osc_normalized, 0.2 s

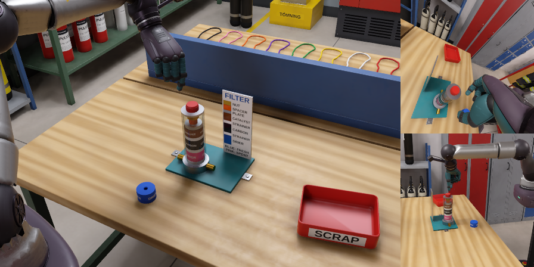R 588 155 260, 0 0 -100, -19 -98 -1, 26, tips 15 17 125, 15 73 125, 6 44 73, -10 40 66, -21 39 59. Base. Camera -23 -532 762, 58 57 -59, 68 -73 -5

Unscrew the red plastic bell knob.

[0.028, -0.123, -0.006, 0.002, 0.000, -0.156, 0.44, 0.000, 0.000, 0.000, -0.004, 0.026, 0.003, 0.000, 0.000, 0.000, 0.000, 0.000, 0.000, 0.000, 0.000, 0.000, 0.000, 0.000, 0.000]
